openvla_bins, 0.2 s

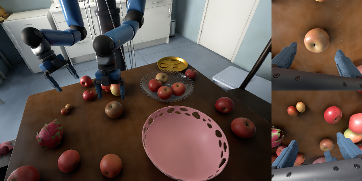R -317 -37 672, 43 79 43, 47 -60 65, 94. L -108 25 645, 5 85 52, 99 3 -14, 94. Base. Camera 544, -6 -76 -65

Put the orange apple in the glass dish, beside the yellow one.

128 128 128 128 128 128 255 128 137 134 128 127 128 255 128 128 128
